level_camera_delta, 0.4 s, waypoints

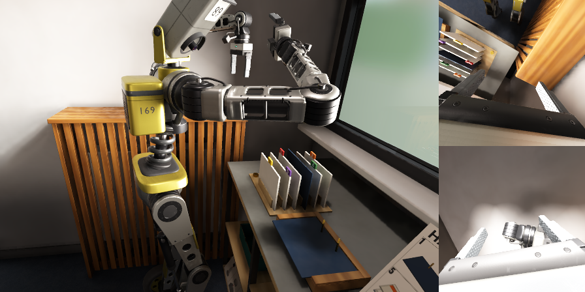R 200 -39 1038, -20 -36 91, 16 91 39, 110. L 93 123 1131, 0 100 0, -42 0 91, 110. Base. Camera 590, 1 39 92, 100 -4 0

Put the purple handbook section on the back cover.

R612577482475539562500 L500500500 B500500500
